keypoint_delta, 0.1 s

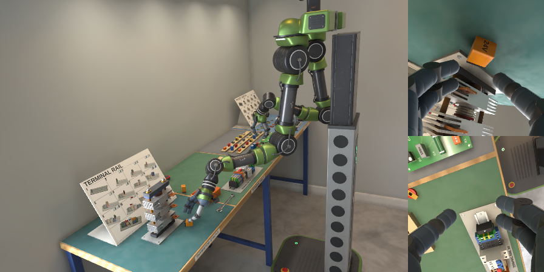R 290 597 1760, 0 100 0, 71 0 -71, 45, tips 0 -31 146, 12 31 147, -12 30 147. L -138 728 1153, -65 76 -1, 23 19 -96, 38, tips 0 28 145, 12 -27 146, -12 -27 147. Base. Camera 779, -3 31 95, 99 10 0

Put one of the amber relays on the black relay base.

R500500500500500500500500500t500500500i500501500m500499500 L500521501498498509503502489t500495499i500504500m500504500 B500500500
